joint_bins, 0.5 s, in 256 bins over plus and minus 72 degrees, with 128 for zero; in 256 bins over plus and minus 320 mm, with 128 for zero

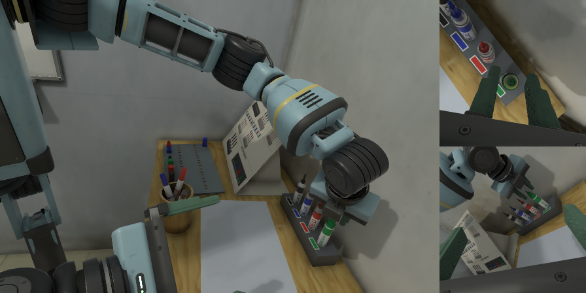R joints 61 -13 -73 58 120 -20 140, 421 332 244, 7 99 -10, 75 -12 -65, 110. L joints 64 66 -66 70 51 -82 -68, 427 664 137, -11 48 -87, 98 22 0, 29. Torso joints 489. Base. Camera 563 194 503, -68 55 -49, 58 81 11

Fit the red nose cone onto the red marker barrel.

128 128 128 128 128 128 128 255 120 150 131 165 130 120 156 68 128 128 128 128
